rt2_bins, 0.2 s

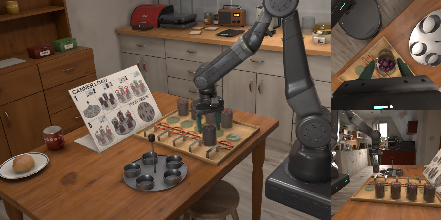R 430 80 897, 0 -1 -100, 57 82 -1, 65. Base. Camera -292 1112 1536, 62 -68 -40, -76 -65 -8

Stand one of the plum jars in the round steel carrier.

0 129 174 128 128 128 128 126 128 128 128
